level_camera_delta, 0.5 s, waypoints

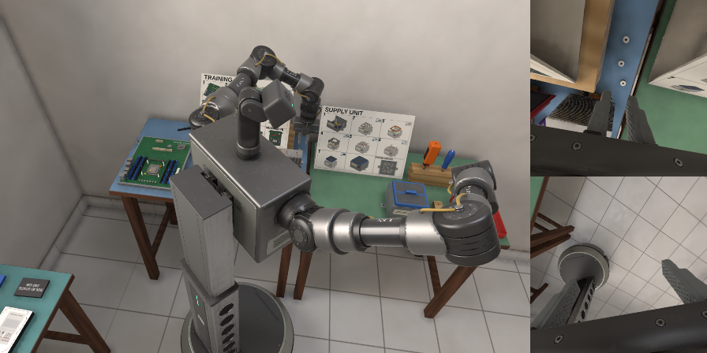R 563 917 616, 0 100 0, 62 0 -79, 110. L 222 1152 1321, -3 100 1, 99 4 -12, 21. Base. Camera 2129, 3 73 69, 100 -4 0

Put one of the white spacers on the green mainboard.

R500500500 L504582572500501502500 B500500500
